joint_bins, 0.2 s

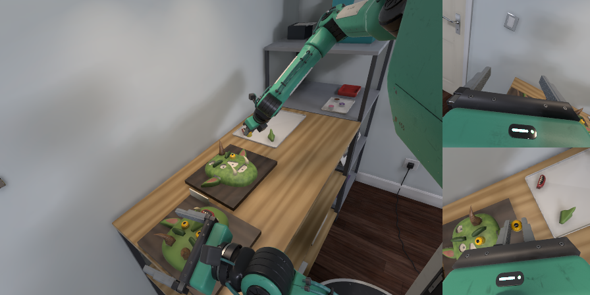R joints 37 80 -80 111 18 -58 -71, 461 -559 134, 44 -42 -80, -69 -72 0, 24. L joints -5 9 -22 117 -13 -25 -147, 576 93 284, 95 -29 -7, -27 -93 23, 110. Torso joints 854. Base. Camera 374 339 688, 20 -80 -57, -98 -16 -13

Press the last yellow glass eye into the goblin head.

134 109 132 129 130 114 114 0 128 128 128 128 128 128 128 255 128 128 128 128
